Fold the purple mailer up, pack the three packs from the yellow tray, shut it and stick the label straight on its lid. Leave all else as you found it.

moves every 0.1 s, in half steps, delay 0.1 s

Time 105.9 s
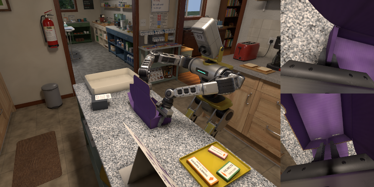C528 R504655517499600499412498453019e525594586 L527668463466592481452500588010e604591442

L496544503
L495532502
L495522502
L495510502
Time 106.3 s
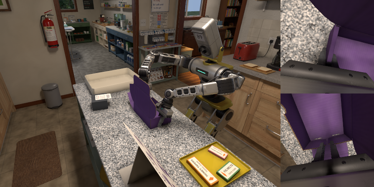C528 R504655517499600499412498453019e525594586 L527669463467593482452500588010e604592442

L494500503e501490503
L494500503
L494500503
hold
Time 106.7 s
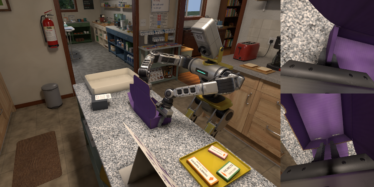C528 R504655517499600499412499453019e525594586 L527668463466592482452500588010e604590442

hold
R498494504503500499540 L495504504498500504490
R498474504503500499540
R498456499501500498540
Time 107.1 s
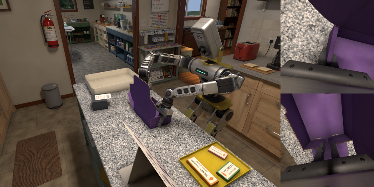C528 R504653517499600500412499453041e526593586 L526668464466592481453500588009e604590442

R496450503498504499510
R483446527496524500500e505468530
R473444556495544502500
R467448571492558503500
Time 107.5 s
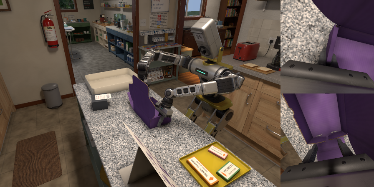C528 R502642521499600498407499464066e527587592 L526668464465592481453500588009e604590442

R467458573490566502500
R468476569490572502500
R470494566489578503500
R471504564489580503500
